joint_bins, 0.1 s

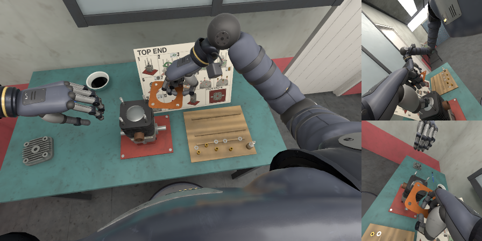R joints 34 33 -30 120 71 -93 -11, 416 -101 284, -14 0 -99, 36 93 -5, 6, tips 17 32 106, 18 61 109, 6 45 62, -10 43 56, -22 42 51. L joints 32 69 -35 126 121 -57 -54, 361 142 354, 0 -42 -91, 0 91 -42, 30, tips 15 -25 125, 21 -69 125, 4 -70 126, -12 -70 122, -28 -72 109. Torso joints 769. Base. Head -16 63. Camera 111 -17 732, 43 -12 -89, -27 -96 0

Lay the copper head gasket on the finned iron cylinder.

133 121 122 124 126 127 129 0 128 128 128 128 128 128 128 128 128 128 128 128 128 128 128 128 128 128 128 128 128 128 78 128 128 128 128 128 128 128 128 128 128 128 128 128 128 128 128 128 128 128 128 128
